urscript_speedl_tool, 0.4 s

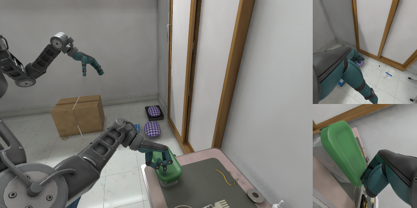R 19 494 391, 32 77 -55, 93 -14 34, 0, tips 21 44 81, 18 47 124, 6 43 75, -10 40 66. L -366 264 880, 35 85 -40, -53 -17 -83, 96, tips 15 12 123, 21 -106 124, 4 -106 125, -13 -107 122. Base. Camera 572, -1 47 88, 100 2 0

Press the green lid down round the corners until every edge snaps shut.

speedl(in_tool([0.001, -0.002, 0.000, 0.00, 0.00, 0.00]), a=5) # right
rq_move(255) # right
set_thumb([0.000, 0.000, 0.000]) # right
set_index([-0.002, 0.005, 0.002]) # right
set_middle([0.000, 0.000, 0.000]) # right
set_ring([0.000, 0.000, 0.000]) # right
speedl(in_tool([0.000, 0.000, 0.000, 0.00, 0.00, 0.00]), a=5) # left
rq_move(0) # left
set_thumb([0.000, 0.000, 0.000]) # left
set_index([0.000, 0.000, 0.000]) # left
set_middle([0.000, 0.000, 0.000]) # left
set_ring([0.000, 0.000, 0.000]) # left
set_base([0.000, 0.000, 0.000])
